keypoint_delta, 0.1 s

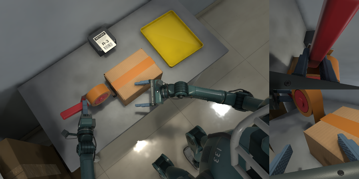R 7 1042 321, -93 37 0, -2 -7 100, 96. L -239 1009 262, -15 22 97, 32 -91 25, 22. Base. Camera 1906, -1 95 32, 100 1 0

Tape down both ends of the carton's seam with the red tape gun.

R499517504506507488505523497 L505503505493520495506481506 B500500500
